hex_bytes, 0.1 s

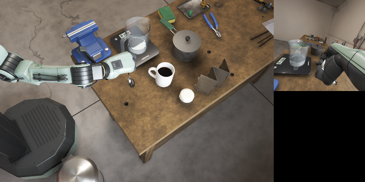R -29 878 586, 16 87 47, 93 -30 23, 0, tips 23 44 129, 25 65 131, 8 52 81, -13 49 73. Camera 1008, 2 89 46, 100 -2 0

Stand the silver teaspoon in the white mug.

82086F7967698CB89EFFF800800800800800800800800800800800800
